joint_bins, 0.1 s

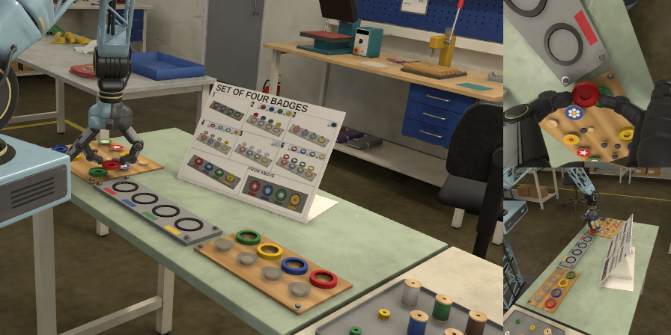R joints -4 50 24 103 -34 34 -79, 674 245 43, 0 0 -100, -61 80 0, 42, tips 0 -36 158, 30 118 163, 0 29 160, -30 118 163. Torso joints 606. Camera -482 -787 615, 83 43 -34, 49 -87 9

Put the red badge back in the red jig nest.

133 125 126 136 126 123 126 66 128 128 128 128 128 128 128 128 128 128 128 128 128
